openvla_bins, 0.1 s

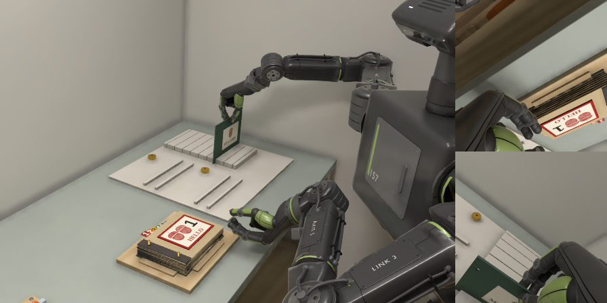R 5 -104 1494, -14 87 47, -86 -34 37, 0, tips 15 38 125, 24 53 125, 6 53 126, -10 40 66, -21 39 60. L 18 151 1069, -91 -23 35, 1 -85 -52, 15, tips 15 -32 125, 24 -61 126, 7 -62 126, -10 -40 66, -21 -39 60. Base. Camera 1528, 7 -90 -42

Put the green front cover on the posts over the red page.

125 122 119 128 128 128 0 128 130 127 128 127 127 128 127 128 128 128 128 128 128 128 128 128 128 128 128 128 39 128 128 128 128 128 128 128 128 128 128 128 128 128 128 128 128 128 128
